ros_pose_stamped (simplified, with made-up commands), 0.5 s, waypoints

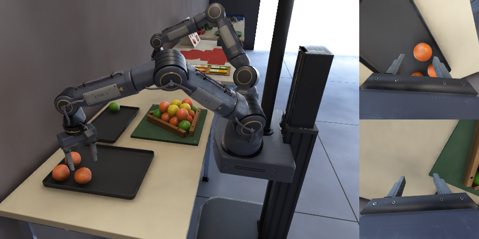R 523 -280 111, 0 0 -100, -49 87 0, 68. L 583 415 76, -1 0 -100, 61 79 -1, 68. Base. Camera 116 1043 628, 19 -86 -48, -98 -22 1
right_pose: {position: {x: 0.5232, y: -0.2797, z: 0.1108}, orientation: {x: -0.254, y: 0.967, z: -0.001, w: 0.001}}
right_gripper: {position: 0.0678}
left_pose: {position: {x: 0.5829, y: 0.4148, z: 0.0759}, orientation: {x: -0.322, y: -0.947, z: 0.004, w: 0.004}}
left_gripper: {position: 0.0678}
base: {forward: 0.0000, left: 0.0000, turn_left: 0.000}

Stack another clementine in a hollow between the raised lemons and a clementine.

right_pose: {position: {x: 0.5231, y: -0.2799, z: 0.1108}, orientation: {x: -0.254, y: 0.967, z: -0.001, w: 0.001}}
left_pose: {position: {x: 0.5896, y: 0.4244, z: 0.0542}, orientation: {x: -0.320, y: -0.947, z: 0.001, w: 0.004}}
base: {forward: -0.0001, left: -0.0001, turn_left: 0.000}
